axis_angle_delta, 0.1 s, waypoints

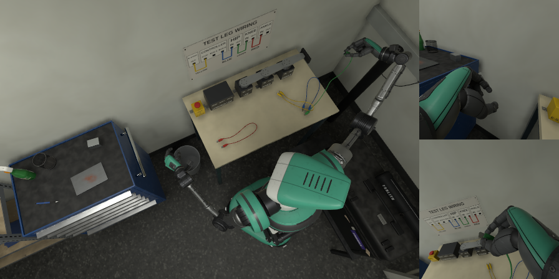R 447 -551 535, 38 74 -56, 92 -39 12, 2, tips 18 34 124, 16 57 126, 7 45 63, -10 43 56, -22 42 51. L 532 399 199, 67 -38 -64, -67 -67 -31, 12, tips 15 -28 125, 15 -66 125, 6 -44 74, -10 -40 66, -22 -39 59. Base. Camera 35 339 1620, 31 -10 -95, -47 -88 -6

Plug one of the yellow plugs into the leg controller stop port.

right position: 3.6 2.0 6.4; rotation: -0.87 -0.32 -0.36 0.3; gripper: 0.0; thumb: 0.1 2.4 -1.0; index: 0.4 -2.4 -1.2; middle: 0.0 0.0 0.1; ring: 0.0 0.0 0.0; little: 0.0 0.0 0.0
left position: -0.1 0.0 0.0; rotation: -0.72 -0.63 0.30 0.3; gripper: 1.3; thumb: 0.0 0.0 0.0; index: 0.1 0.0 0.0; middle: 0.0 0.0 0.1; ring: 0.0 0.0 0.0; little: 0.1 0.0 0.0
base: 0.0 0.0 0.0
